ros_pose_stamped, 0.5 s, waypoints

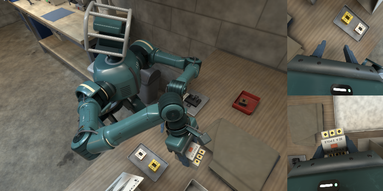R 562 -242 248, 39 -1 -92, 0 -100 1, 58. L 432 -130 109, 12 -43 -90, -95 -30 2, 58. Base. Camera 603 -494 796, -43 52 -74, 82 57 -7
right_pose: {position: {x: 0.5618, y: -0.2417, z: 0.2478}, orientation: {x: 0.980, y: -0.001, z: 0.198, w: 0.004}}
right_gripper: {position: 0.0578}
left_pose: {position: {x: 0.4320, y: -0.1300, z: 0.1088}, orientation: {x: 0.787, y: -0.573, z: 0.179, w: 0.141}}
left_gripper: {position: 0.0580}
base: {forward: 0.0000, left: 0.0000, turn_left: 0.000}

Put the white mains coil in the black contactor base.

right_pose: {position: {x: 0.5616, y: -0.2416, z: 0.2485}, orientation: {x: 0.980, y: -0.001, z: 0.198, w: 0.004}}
right_gripper: {position: 0.0479}
left_pose: {position: {x: 0.3649, y: -0.2498, z: 0.0833}, orientation: {x: 0.667, y: -0.706, z: 0.162, w: 0.174}}
